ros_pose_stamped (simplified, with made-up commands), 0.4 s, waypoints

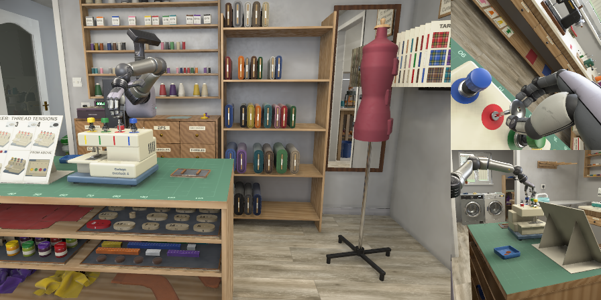R 196 -695 275, 1 1 -100, -8 -100 -1, 23, tips 13 22 104, 20 57 105, 5 57 105, -9 35 51. Base. Camera 722 -1871 388, -7 98 -21, 100 8 0
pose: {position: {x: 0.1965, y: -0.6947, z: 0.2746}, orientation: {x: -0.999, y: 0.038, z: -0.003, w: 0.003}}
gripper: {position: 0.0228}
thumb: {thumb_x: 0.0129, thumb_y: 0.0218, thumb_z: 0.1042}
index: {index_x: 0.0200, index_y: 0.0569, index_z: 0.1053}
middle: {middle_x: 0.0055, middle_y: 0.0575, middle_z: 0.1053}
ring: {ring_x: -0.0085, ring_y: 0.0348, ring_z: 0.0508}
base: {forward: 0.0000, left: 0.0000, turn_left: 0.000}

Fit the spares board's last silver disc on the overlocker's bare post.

pose: {position: {x: 0.1965, y: -0.6943, z: 0.2691}, orientation: {x: -0.999, y: 0.038, z: -0.002, w: 0.002}}
gripper: {position: 0.0082}
thumb: {thumb_x: 0.0131, thumb_y: 0.0255, thumb_z: 0.1035}
index: {index_x: 0.0196, index_y: 0.0552, index_z: 0.1044}
middle: {middle_x: 0.0055, middle_y: 0.0560, middle_z: 0.1049}
ring: {ring_x: -0.0085, ring_y: 0.0343, ring_z: 0.0515}
base: {forward: -0.0001, left: 0.0000, turn_left: 0.000}
